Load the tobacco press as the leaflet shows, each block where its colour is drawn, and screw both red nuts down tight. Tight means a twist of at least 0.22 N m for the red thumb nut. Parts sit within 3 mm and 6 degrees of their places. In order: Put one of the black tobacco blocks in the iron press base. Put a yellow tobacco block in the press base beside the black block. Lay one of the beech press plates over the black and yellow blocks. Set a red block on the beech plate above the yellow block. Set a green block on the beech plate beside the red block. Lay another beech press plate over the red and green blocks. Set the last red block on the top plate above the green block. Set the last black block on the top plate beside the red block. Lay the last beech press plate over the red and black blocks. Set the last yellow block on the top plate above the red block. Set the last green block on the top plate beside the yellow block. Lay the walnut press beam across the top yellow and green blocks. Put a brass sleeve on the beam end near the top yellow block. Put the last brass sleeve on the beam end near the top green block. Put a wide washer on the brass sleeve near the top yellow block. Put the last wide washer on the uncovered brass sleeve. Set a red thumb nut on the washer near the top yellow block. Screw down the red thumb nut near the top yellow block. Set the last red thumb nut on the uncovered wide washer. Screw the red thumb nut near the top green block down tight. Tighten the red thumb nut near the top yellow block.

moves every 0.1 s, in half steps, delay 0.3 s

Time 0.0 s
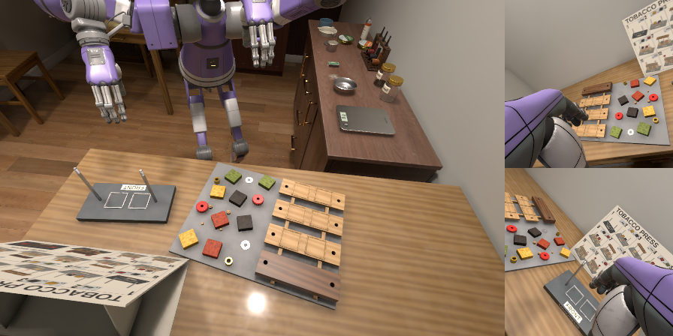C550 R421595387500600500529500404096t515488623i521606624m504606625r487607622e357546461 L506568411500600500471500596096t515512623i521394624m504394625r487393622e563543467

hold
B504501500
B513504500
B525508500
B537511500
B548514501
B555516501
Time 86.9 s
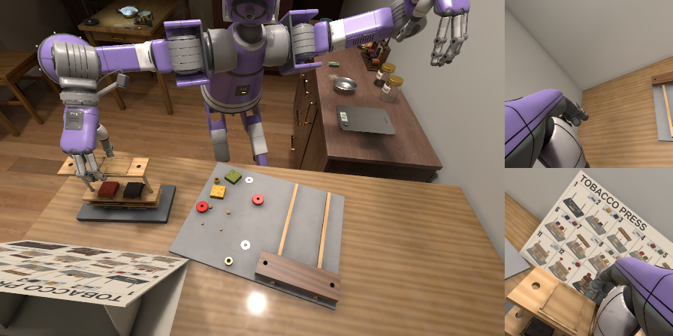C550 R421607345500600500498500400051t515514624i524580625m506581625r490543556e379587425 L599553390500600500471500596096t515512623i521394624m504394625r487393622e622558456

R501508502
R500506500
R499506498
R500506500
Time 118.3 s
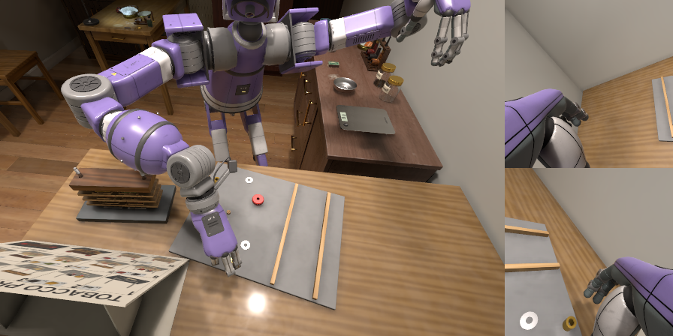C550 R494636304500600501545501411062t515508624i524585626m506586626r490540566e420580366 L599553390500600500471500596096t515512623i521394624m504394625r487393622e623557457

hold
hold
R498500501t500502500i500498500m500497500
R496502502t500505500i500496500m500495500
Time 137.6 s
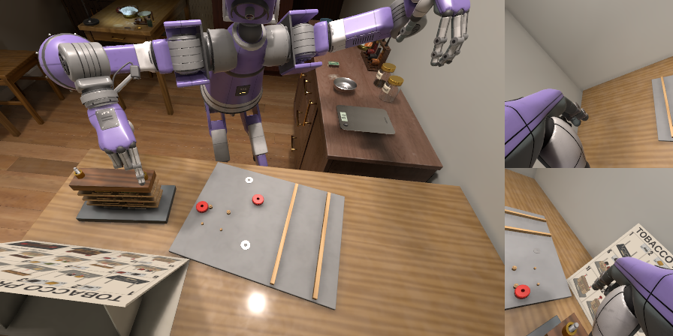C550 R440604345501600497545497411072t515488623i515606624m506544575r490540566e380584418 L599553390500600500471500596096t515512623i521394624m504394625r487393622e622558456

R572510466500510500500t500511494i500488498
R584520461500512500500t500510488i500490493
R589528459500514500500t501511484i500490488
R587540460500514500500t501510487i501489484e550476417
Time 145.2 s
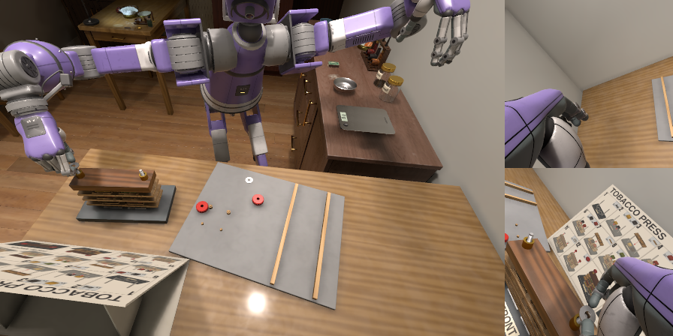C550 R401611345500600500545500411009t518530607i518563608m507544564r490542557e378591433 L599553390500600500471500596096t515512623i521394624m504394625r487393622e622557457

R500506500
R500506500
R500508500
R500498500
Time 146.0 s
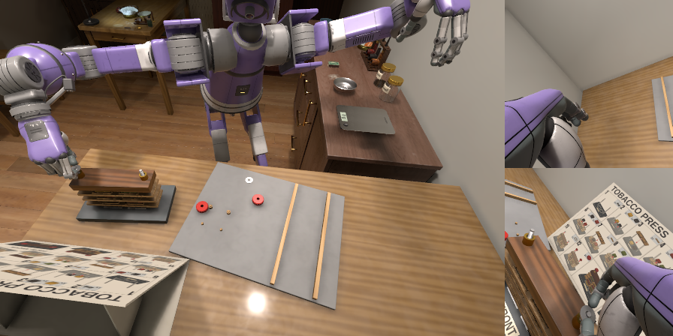C550 R401613345501600499545499411008t518530607i518562608m507544564r490542557e378591434 L599553390500600500471500596096t515512623i521394624m504394625r487393622e622557457

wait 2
R500496500
R500494500
R500494500501500502500
R498496501
R500500500t499502499i501495497
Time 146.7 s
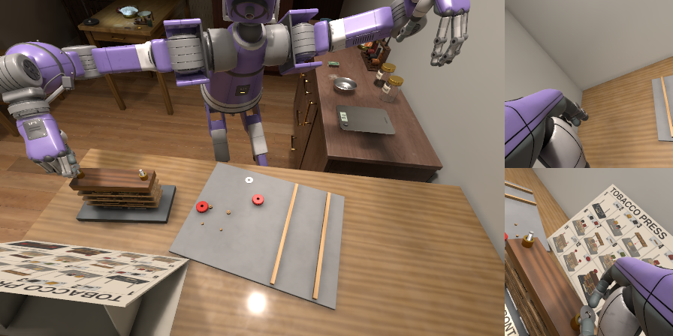C550 R401612345501600499545499411008t518530607i518562608m507544564r490542557e378591434 L599553390500600500471500596096t515512623i521394624m504394625r487393622e622557457

R500506500
R500508500
R500506500
R500506500
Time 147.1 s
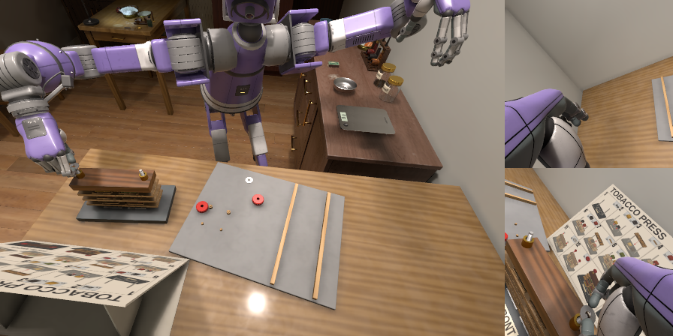C550 R401612345500600499545499411008t518530607i518562608m507544564r490542557e378591434 L599553390500600500471500596096t515512623i521394624m504394625r487393622e622557457

R500506500
R501508502
R501510502
R500510500
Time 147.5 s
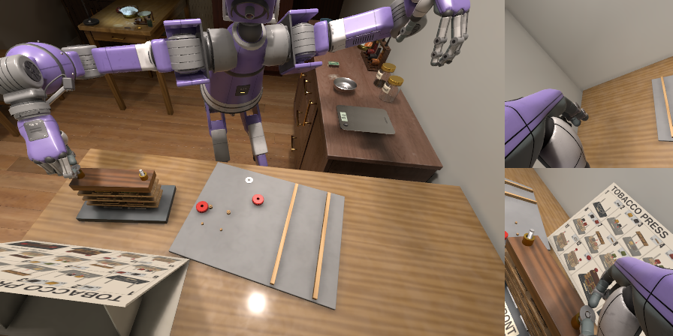C550 R400613345500600499545499411008t518530607i519562608m507544564r490542557e378591434 L599553390500600500471500596096t515512623i521394624m504394625r487393622e622557457

R500510500
R500510500
R500510500
hold
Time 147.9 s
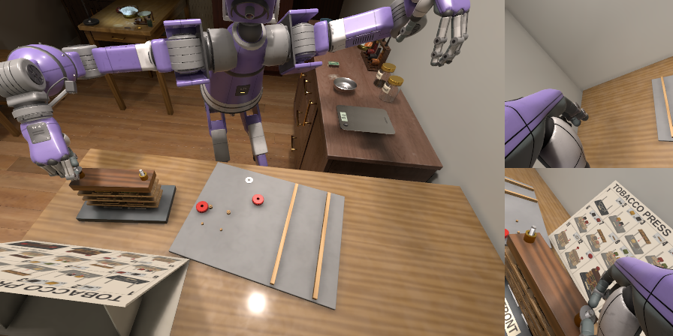C550 R401615345500600499545499411008t518530607i519562608m507544564r490542557e378591435 L599553390500600500471500596096t515512623i521394624m504394625r487393622e622557457

hold
R500500500
hold
hold
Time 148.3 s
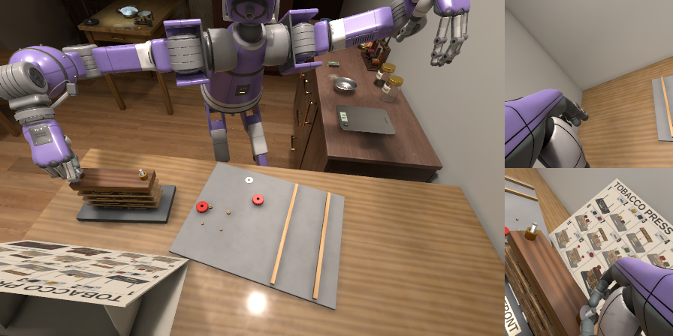C550 R401617345500600499545499411008t518530607i519562608m507544564r490542557e378591435 L599553390500600500471500596096t515512623i521394624m504394625r487393622e622557457

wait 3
R500500500t499501499i500497499
R500498500t500501500i500499500
Rt500499500i500501500
Rt500498500i500502500
R500498500t500497501i500503500
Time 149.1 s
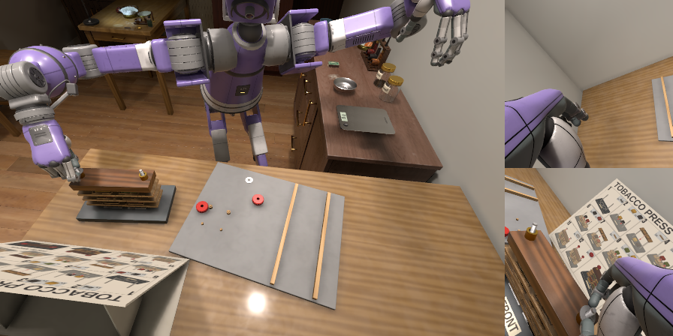C550 R401616345500600499545499411008t518530607i518562608m507544564r490542557e378591435 L599553390500600500471500596096t515512623i521394624m504394625r487393622e622557457

R500494500t499494501i499506500m500499503r500499503
R500484500t499494500i499507500m500499506r500499505
R504470498i499506500m500500506r500499505
R522450495500504500500t500498499m500500506r500499505
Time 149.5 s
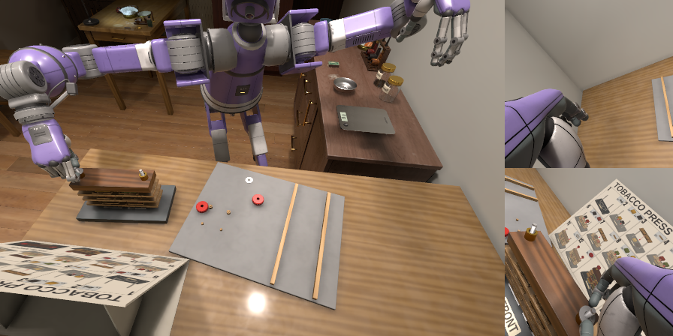C550 R401616345500600499545499411013t518527608i518565608m507544565r490542557e378591435 L599553390500600500471500596096t515512623i521394624m504394625r487393622e622557457

R544440491500510500500m500500504r500499504
R574456485501516502500
R596482480501520502500m500500502r500500502
R608496479500522500500
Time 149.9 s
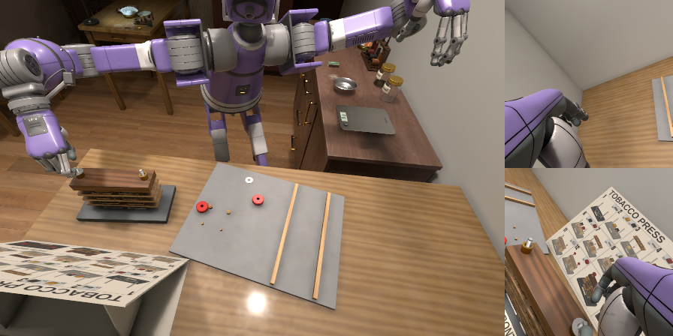C550 R405606344500600499542499409020t517522607i517571608m507543572r490540564e378588431 L598553390500600500471500596096t515512623i521394624m504394625r487393622e622557457

R609500481499522498500
R609500487499522498500
R609500496499522498500
R606502506500522500500
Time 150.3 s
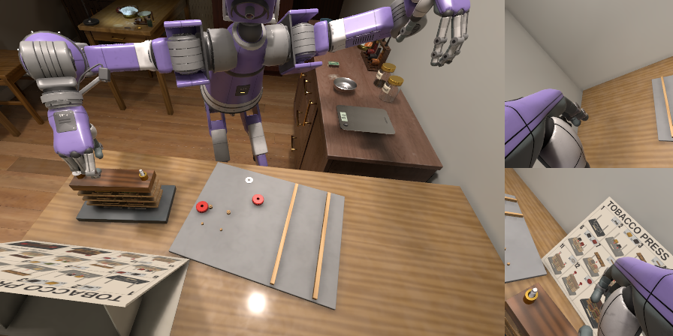C550 R427604340499600499527500404020t517522607i517571608m507543574r490540566e380583420 L599553390500600500471500596096t515512623i521394624m504394625r487393622e622557457

R607506514500524500500
R605518519501524497500e543472415 Le500500500
R602530523501524497500e551470414
R594542524500522500500e560474415
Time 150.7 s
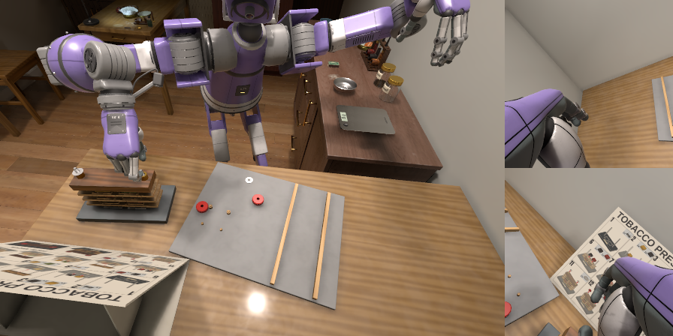C550 R450604341499600499511499401020t517522607i517571608m507543574r490540566e385578402 L599553390500600500471500596096t515512623i521394624m504394625r487393622e622557457

R592554525500522500500e573486409
R590556530499524498500e586490410
R587558538501524497500
R579558545502522499500
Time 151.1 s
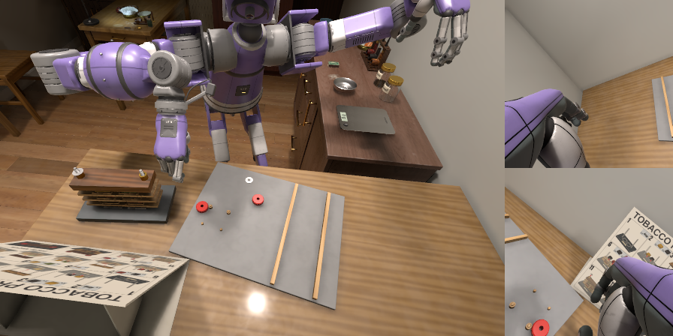C550 R469612345499600499496499400020t517522607i517571608m507543574r490540566e394574388 L599553390500600500471500596096t515512623i521394624m504394625r487393622e622558456

R578556552502522499500e614490431
R577556555499522498500e628470443
R575554556499522498500e638460456
R570554553502522499500e639466471
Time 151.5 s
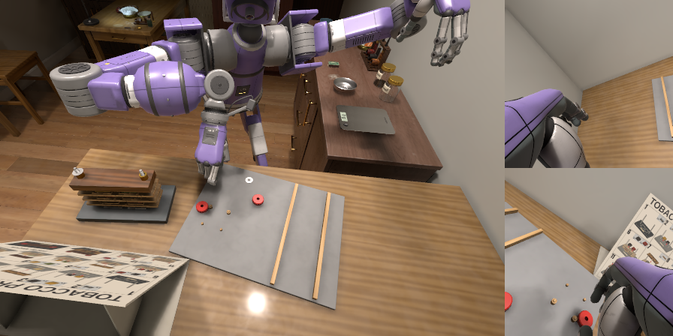C550 R489626355499600500477500403020t517522607i517571608m507543574r490540566e421572366 L598553390500600500471500596096t515512623i521394624m504394625r487393622e622558456

R561552548502520499500e630468485
R538546530500512500500e586492493
R516538513e542510496
R503522503
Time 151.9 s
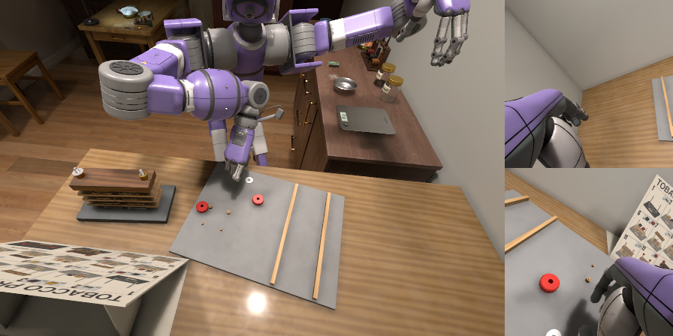C550 R502636365499600500464500407020t517522607i517571608m507543574r490540566e444566360 L599553390500600500471500596096t515512623i521394624m504394625r487393622e622557457

hold
hold
hold
R498518501
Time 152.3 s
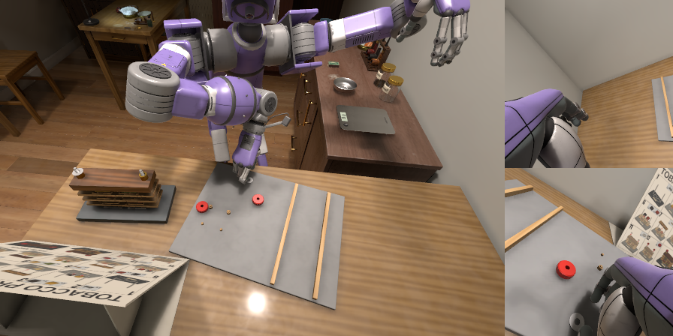C550 R506643368500600500461500408020t517522607i517571608m507543574r490540566e456566359 L598553390500600500471500596096t515512623i521394624m504394625r487393622e622557456

R498536501
R500538500
R502528499499502498500
R500516500
hold
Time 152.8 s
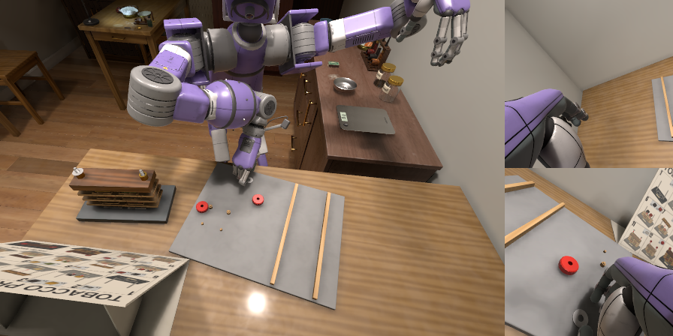C550 R506646368499600500461500408020t517522607i517571608m507543574r490540566e457569358 L599553390500600500471500596096t515512623i521394624m504394625r487393622e622557457

Ri499500500
hold
R498502501t500503500i500498501
R498504501503498501500t500505500i500495501
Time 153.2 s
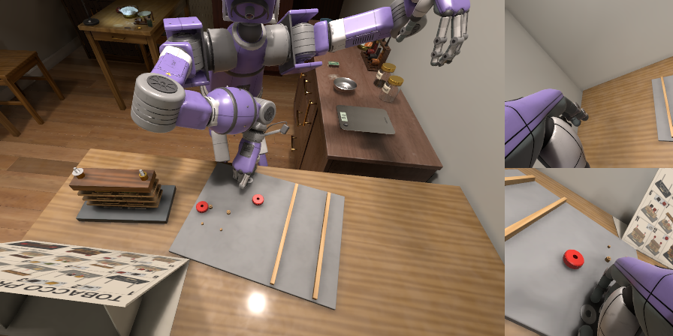C550 R506650368500600499460500408020t517522607i517571607m507543574r490540566e458572358 L599553390500600500471500596096t515512623i521394624m504394625r487393622e622557457

hold
Ri500495501
Rt500502500i500495501
hold
Rt500502500i500495501
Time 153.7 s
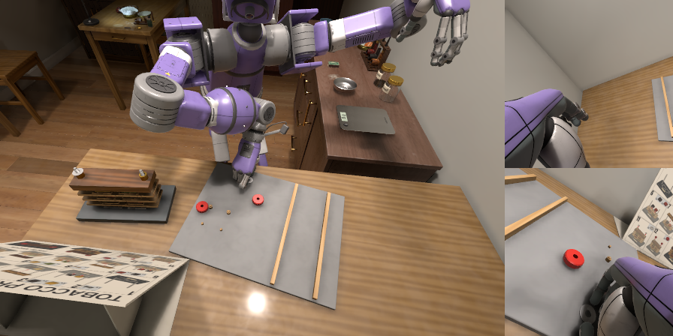C550 R506650368500600500461500408014t517526607i517567607m507543574r490540566e457572358 L598553390500600500471500596096t515512623i521394624m504394625r487393622e622557457

Rt501503500i501495501
hold
Rt500501500i500499500
Rt500502498i500498498m500500499r500500499
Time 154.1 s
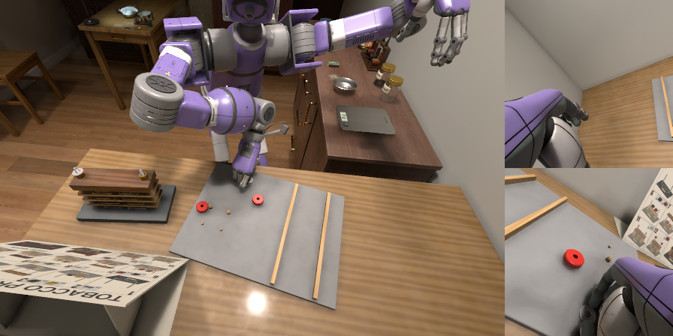C550 R506650368500600500461500408009t517529607i518562608m507543574r490540566e457572358 L599553390500600500471500596096t515512623i521394624m504394625r487393622e622557457

R501504502t500503498i500496498m500500497r500500497
R497500499
R492492490500496500500t500503499m500500497r500500497
R482484477500492500500m500500497r500500497
R470468458500484500500m500500497e428464510
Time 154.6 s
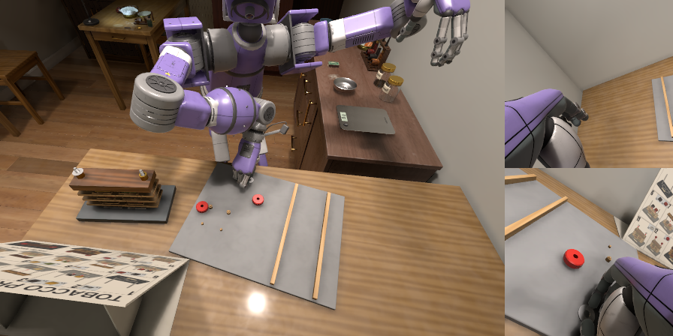C550 R506650368500600500461500408008t517530607i518562607m507543573r490540564e457572358 L599553390500600500471500596096t515512623i521394624m504394625r487393622e622557457

R458454441500478500500t500501499i501496499m500500497r500501497e403454521
R448444437500474500500e385456535
R442438433500472500500r500501499e370462547
R438436439500470500500i501496498e368490557
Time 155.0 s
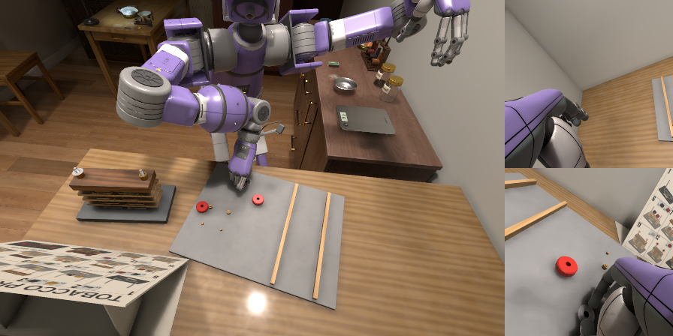C550 R501645362500600500469500405008t517530607i518562608m507544569r490540561e443565360 L599553390500600500471500596096t515512623i521394624m504394625r487393622e622557457

R432432446500470500500t500502498e365516567
R428432456500470500500t500503498i500495497m500501499e375534573
R425432464498470501500m500501498r500501499e392534579
R422432469498472501500e410534580
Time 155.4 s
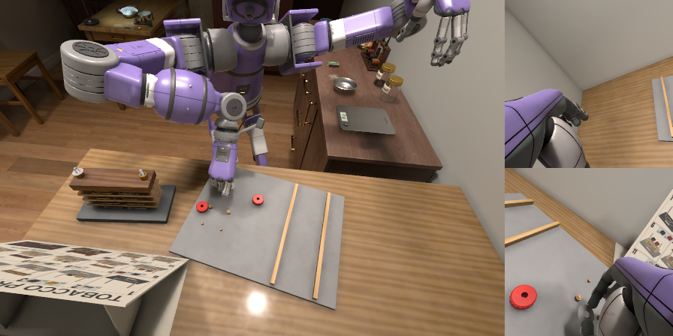C550 R490634350500600501487501401008t517530607i518562609m507543568r490541559e422561368 L599553390500600500471500596096t515512623i521394624m504394625r487393622e622557457

R420432475500472500500m500500498r500501498e425542576
R420432483500470500500e439542573
R414436492498470501500
R409452510499470503500
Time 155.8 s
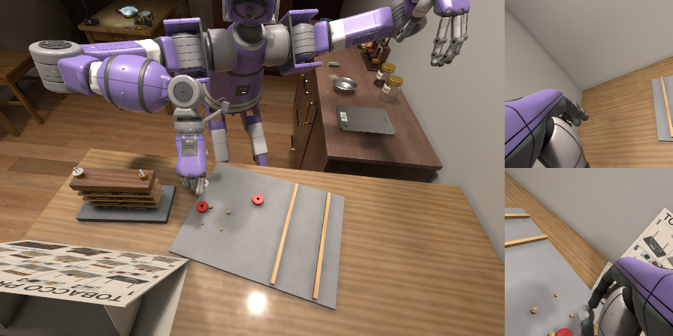C550 R474619341500600500508500400008t517530607i518562608m507544566r490542559e398568385 L599553390500600500471500596096t515512623i521394624m504394625r487393622e622558456

R405470522501470502500
R409498527501472502500
R423518523500478500500
R453532513500488500500
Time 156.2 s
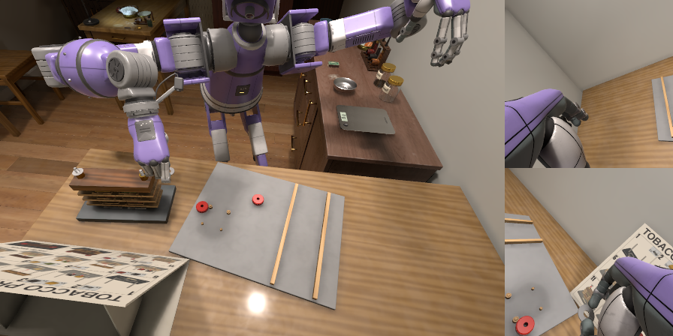C550 R456606340500600500529500404008t517530607i518562608m507544565r490543557e386577401 L599553390500600500471500596096t515512623i521394624m504394625r487393622e622557457

R483536505501494502500
R498524501t500502499
Rt500501499i501496498m500500501r500499501
Rm500500502r500499502
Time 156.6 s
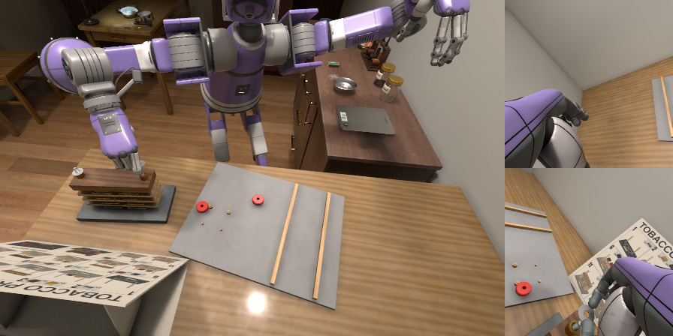C550 R440608344501600500544499410008t517530607i518562608m507544565r490543557e380585417 L598553390500600500471500596096t515512623i521394624m504394625r487393622e622557457

hold
Rm500500502r500500502
R499500498
R498502496
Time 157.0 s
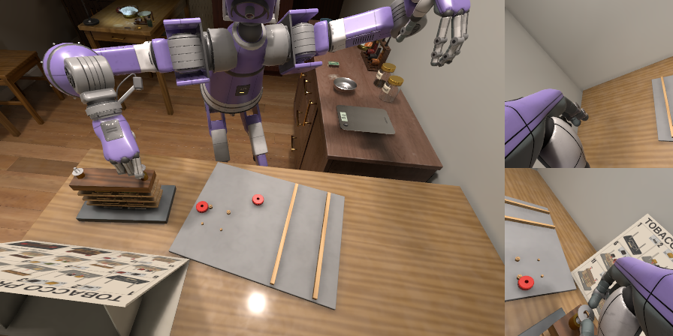C550 R439611345499600500545500411008t518530607i518562608m507544566r490542559e380585418 L599553390500600500471500596096t515512623i521394624m504394625r487393622e622557457

R499504498
R500506500
R500508500
R500508500
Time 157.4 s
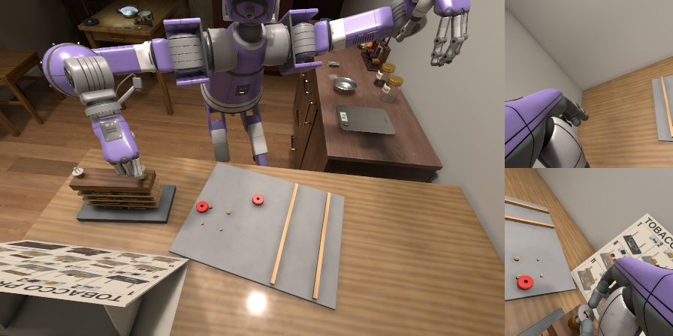C550 R439611344499600500545500411008t518530607i518562608m507544567r490542560e380585418 L599553390500600500471500596096t515512623i521394624m504394625r487393622e622557457

R500506500
R500506500
R500508500
R500510500
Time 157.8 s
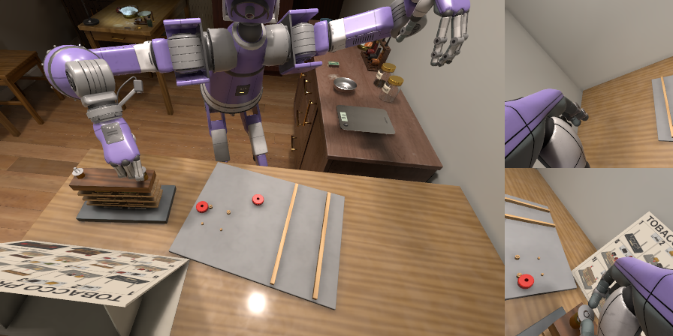C550 R439613344499600500545500411008t518530607i518562608m507544567r490542560e380586419 L599553390500600500471500596096t515512623i521394624m504394625r487393622e622557457

R500510500
R500508500
R500508500
R500510500
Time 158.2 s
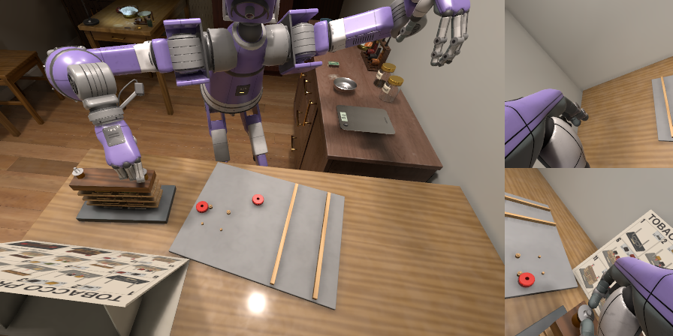C550 R439615344499600500545500411008t518530607i518562608m507544567r490542560e380586419 L599553390500600500471500596096t515512623i521394624m504394625r487393622e622557457

hold
hold
R500500500
hold
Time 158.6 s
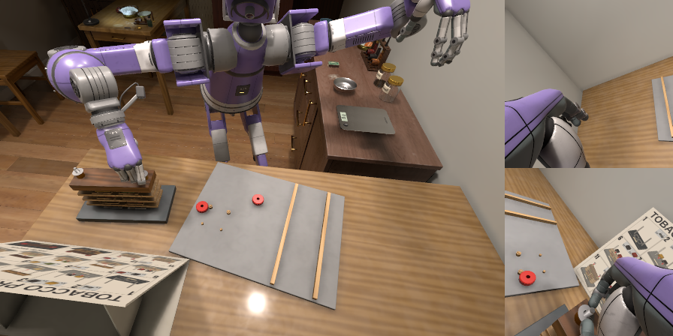C550 R439616344499600500545500411008t518530607i518562608m507544567r490542560e380586420 L599553390500600500471500596096t515512623i521394624m504394625r487393622e622557457

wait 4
Ri500498499
R500498500t500500499i500499500
Rt500499500i500501500
R499498498t500498500i500502500
R499496498t500497501i500503500
R500494500t499493500i499508500m500500503r500499502
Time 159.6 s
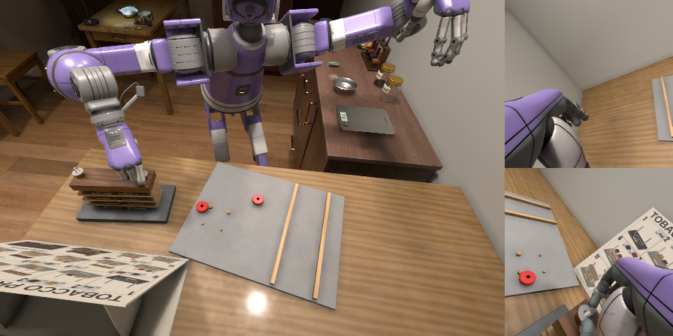C550 R439616344499600500545500411009t518529607i518562608m507544567r490542560e380586419 L599553390500600500471500596096t515512623i521394624m504394625r487393622e622557457

R501484502m500499505r500499504
R501470502t499497499m500499505r500499505
R500446500m500500504
R500430500
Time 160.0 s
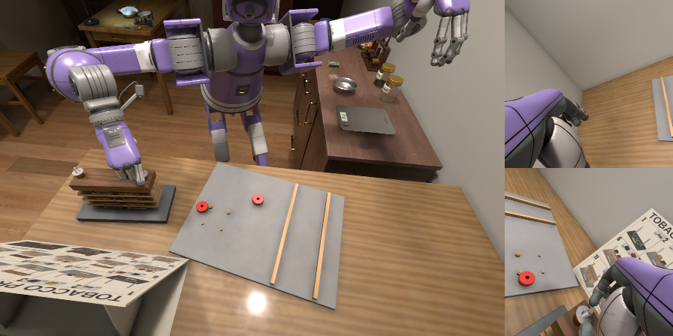C550 R439614344499600500545500411018t517523607i517569608m507544570r490541562e380586419 L599553390500600500471500596096t515512623i521394624m504394625r487393622e622557457

R500434500
R500452500r500500501
R500476500
hold
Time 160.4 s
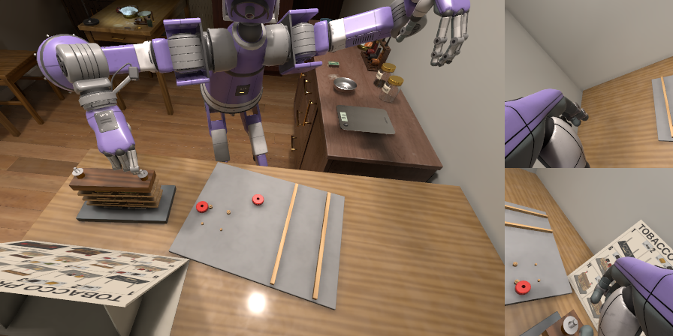C550 R439603344499600500545500411019t516523606i517571608m507544574r490541565e380584416 L599553390500600500471500596096t515512623i521394624m504394625r487393622e622557457

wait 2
Rt501499501i500502502m500500501
Rt501495509i500509510m499500512
Rt502482517i501521517m498514535
Rt499472516i503529513m499537547
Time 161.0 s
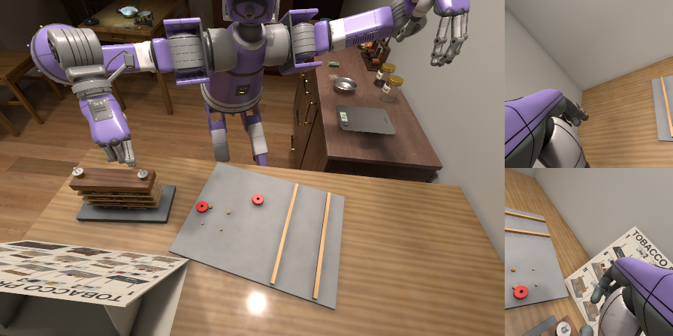C550 R439598344499600500545500411020t517523606i517571609m507544574r490541566e381582414 L599553390500600500471500596096t515512623i521394624m504394625r487393622e622557457

Rt500472508i506524505m500558538
Rt498481500i506513500m501545517
Rt498491498i504505499m501527502
Rm501512499
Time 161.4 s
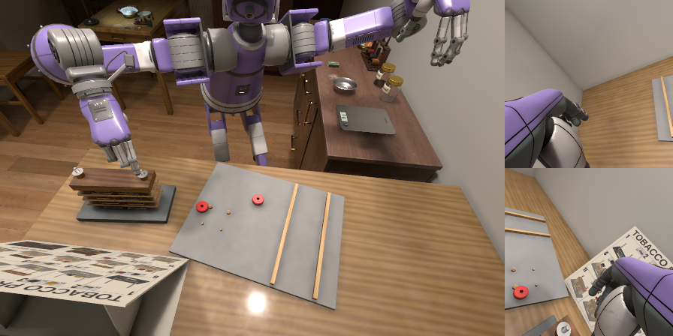C550 R439599344499600500545500411077t517496625i520601625m505576623r490541566e381582414 L599553390500600500471500596096t515512623i521394624m504394625r487393622e622557457

Rt499499500
hold
hold
hold
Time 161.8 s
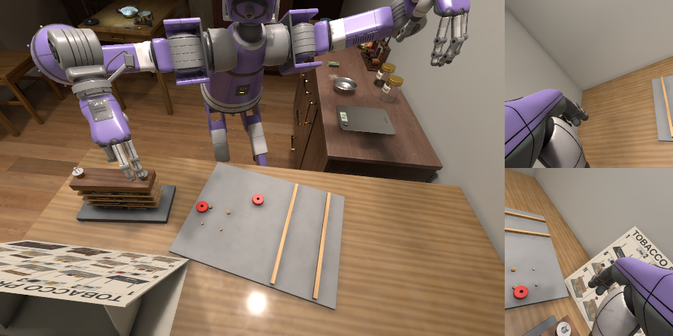C550 R439599344499600500545500411096t515488623i523606624m506604625r490541566e381582414 L599553390500600500471500596096t515512623i521394624m504394625r487393622e622557457

R513504499500496500500t500505501i500490501m500494500
R529508497500492500500t500511501i500484501m500489500
R552518494500488500500t500513501i500485501m500488500
R569530493500482500500t500512501i500487500m500488500
R576546495500478500500i500494500m500488500
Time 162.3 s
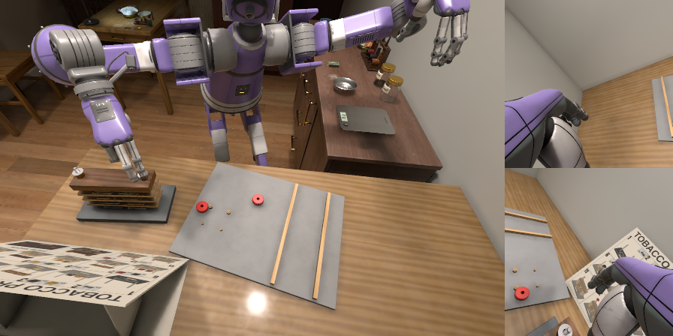C550 R441599344499600500547500412096t515490623i523600625m506603625r490541566e381582413 L598553390500600500471500596096t515512623i521394624m504394625r487393622e622557457

R576558495499476498500i500495500m500488500
R567570494499474498500t500501498i500495500m500495500
R559578495499474498500t500507499m500495500
R550584496499476498500t500502500i500499500m500499500
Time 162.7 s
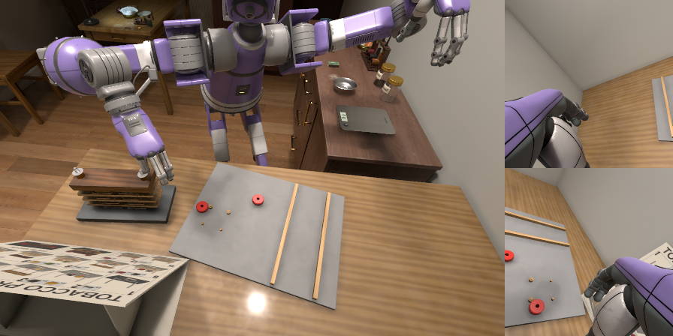C550 R455607343499600500559501419067t515504626i523585625m506587625r490541566e384579406 L599553390500600500471500596096t515512623i521394624m504394625r487393622e622557457

R544586497500478500500t500503500i500497500m500495499r500500499
R538586497500480500500t500501500i500499500m500499500r500499500
R529576497499484498500t500504500i500499500e513508475
R517560499499490498500e510504483
